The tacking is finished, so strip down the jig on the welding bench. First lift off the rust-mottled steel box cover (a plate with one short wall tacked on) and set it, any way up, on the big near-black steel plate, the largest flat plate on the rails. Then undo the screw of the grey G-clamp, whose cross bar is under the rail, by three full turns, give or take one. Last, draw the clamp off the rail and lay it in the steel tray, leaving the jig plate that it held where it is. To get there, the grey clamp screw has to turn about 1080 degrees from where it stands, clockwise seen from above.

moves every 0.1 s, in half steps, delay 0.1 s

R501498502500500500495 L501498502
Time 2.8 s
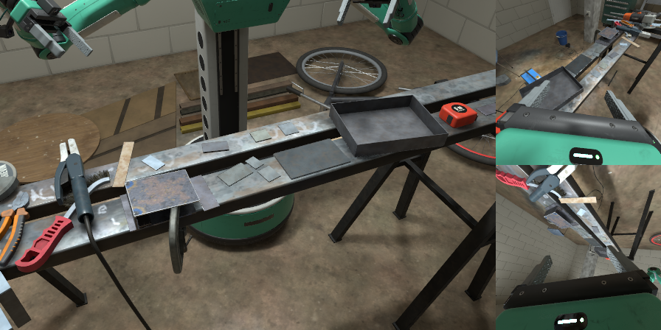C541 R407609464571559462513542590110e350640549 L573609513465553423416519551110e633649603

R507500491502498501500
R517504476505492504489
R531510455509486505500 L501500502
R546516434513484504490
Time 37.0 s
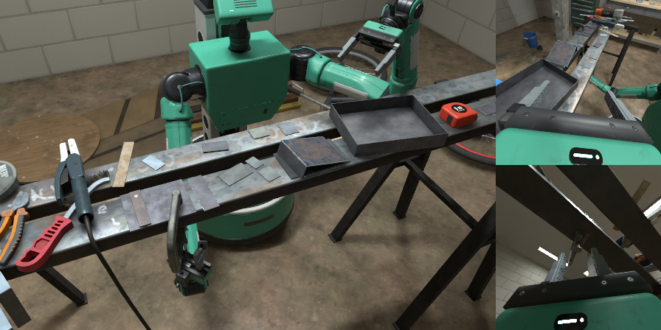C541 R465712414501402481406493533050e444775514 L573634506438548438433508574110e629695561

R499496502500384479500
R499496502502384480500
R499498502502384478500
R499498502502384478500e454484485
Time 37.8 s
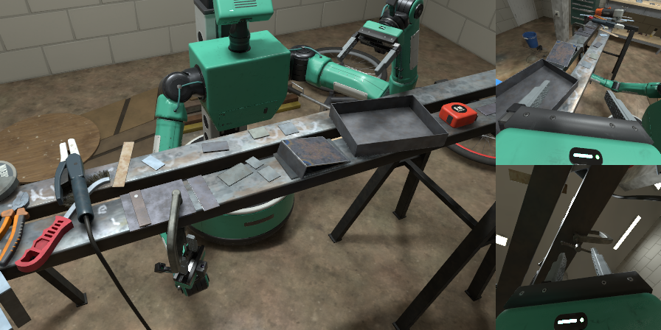C541 R465712414501402480482520404050e425771509 L573634506438548438433508574110e629695561

R499498502500386477500
R499498502500384477500
R499496502500384477500
R500496500503384476500
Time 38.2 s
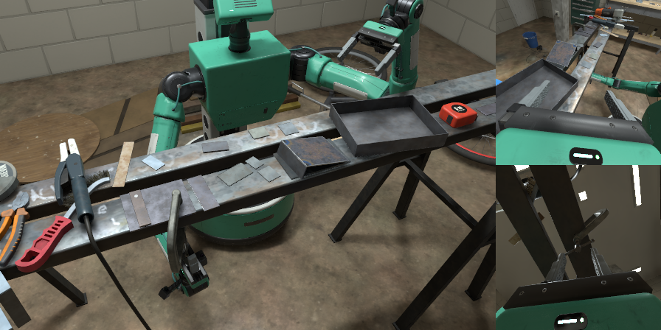C541 R465712414501402480555518418050e419767506 L573634506438548438433508574110e629695561

R500496500503384476500
R499498502501384475500
R499498502500392477500
R499496502500432485500
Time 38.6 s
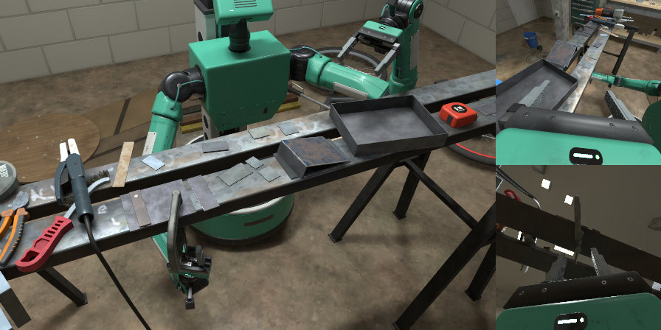C541 R465712414501402478600502498050e414763504 L573634506438548438433508574110e629695561

R499496502500474494500
hold
hold
R500478500490486497496
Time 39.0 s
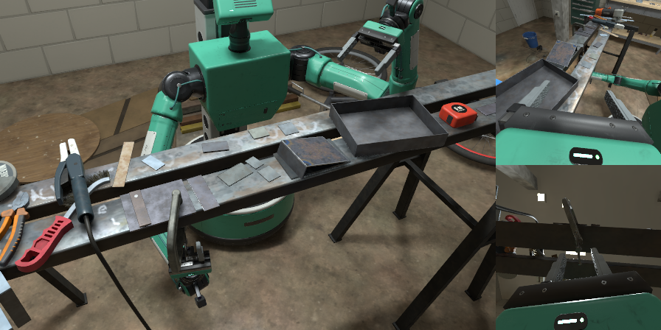C541 R465712414501402479598497519050e412761503 L573634506438548438433508574110e629695561

R498458499485474496482
R499450498487480496500
R499458498494492498468
R500472500
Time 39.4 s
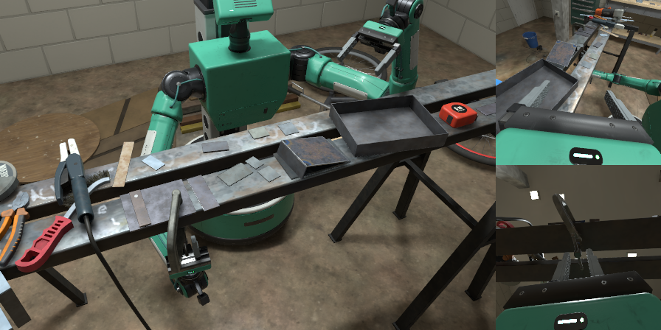C541 R465705413501401486595496531032e414757499 L573634506438548438433508574110e629695561

hold
R499488502500500500500
R499488502500504500500
R499490502499524502500
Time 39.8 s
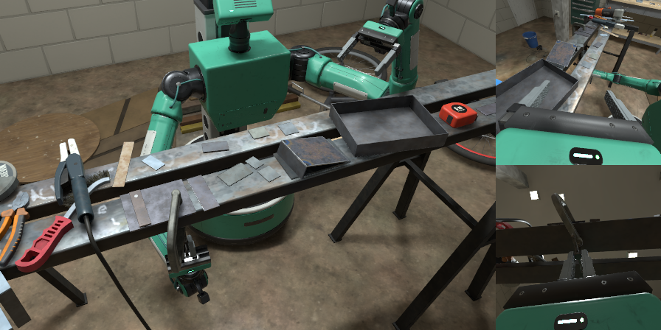C541 R465703413501401486595496532014e413757499 L573634506438548438433508574110e629695561

R499492504500550506500e506502502
R499492504501582511500e509508505
R499492504500606515500
R501492504500618516500
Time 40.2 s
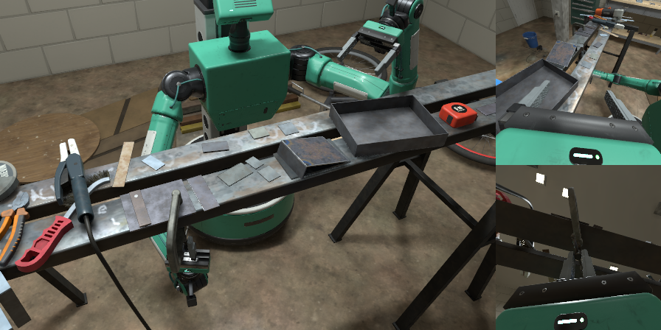C541 R465703413501401485599503488014e414758500 L573634506438548438433508574110e629695562

R500492506501620517500
R498492506501620517500
R498494506500620516500
R498494506499620518500
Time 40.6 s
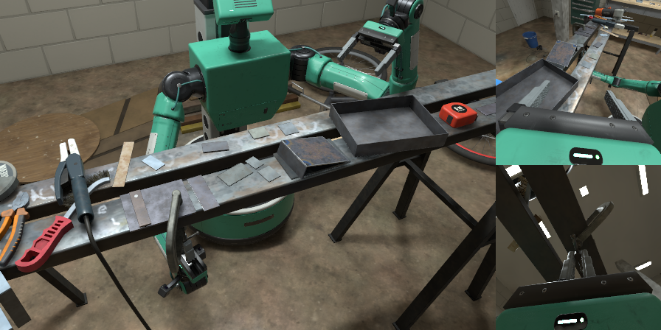C541 R465703413501401484553515416014e418763503 L573634506438548438433508574110e629695562

R500494506499620518500
R500494508499620518500
R500494508499620518500
R500494508499618518500
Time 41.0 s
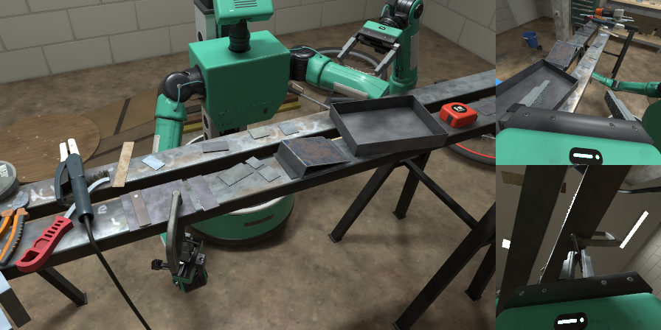C541 R464703413501401483468516407014e425768507 L573634506438548438433508574110e629695561

R499494510499618518500
R501496511498620520500
R501496511498620520500e544516514
R501496511498618520500e546514515
